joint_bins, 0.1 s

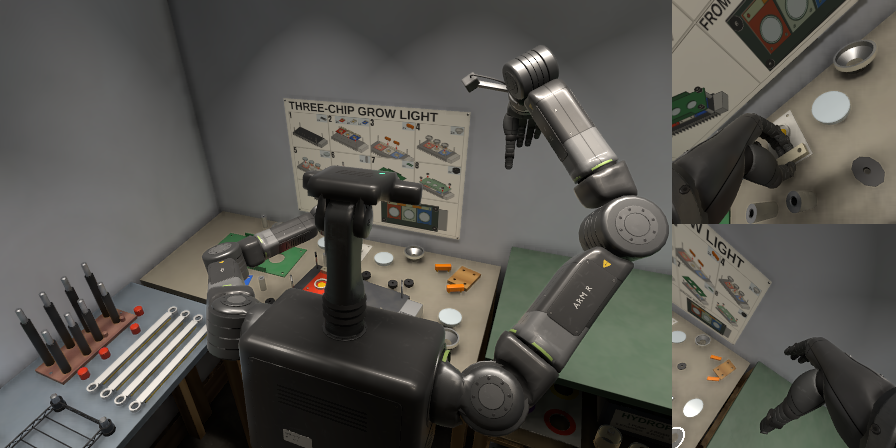R joints 133 29 -74 70 -98 102 -141, 562 -181 466, 0 0 -100, 100 0 0, 96, tips 15 -12 123, 21 106 124, 4 106 125, -13 107 122, -28 104 102. L joints 77 43 -70 79 54 -59 34, 661 259 19, 0 0 -100, -100 8 0, 13, tips 15 -31 124, 24 -59 125, 6 -59 125, -10 -41 65, -21 -39 59. Torso joints 189. Base. Camera -407 -222 896, 76 37 -54, 39 -92 -7

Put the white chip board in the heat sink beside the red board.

128 128 128 128 128 128 128 255 128 128 128 128 128 128 128 128 128 128 128 128 128 128 128 129 129 129 130 129 126 128 0 128 126 127 128 129 128 128 129 127 128 128 128 128 128 127 128 128 128 128
